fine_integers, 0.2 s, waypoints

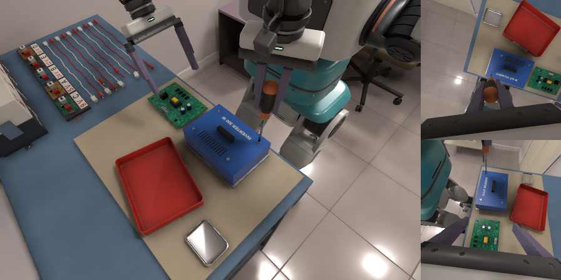R 352 -169 172, 0 50 -87, 100 0 -1, 128. L 297 105 227, 1 1 -100, 45 -89 0, 29. Base. Camera 615 302 614, -35 -45 -82, -74 67 -5
35233,-16928,17175,-19296,-19264,-5062,12800,29707,10495,22731,-30519,-7262,-217,2882,0,0,0

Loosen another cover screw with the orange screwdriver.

35248,-16879,17225,-19299,-19267,-5068,12800,29626,10456,23731,-30437,-7665,-82,9,9,35,-1
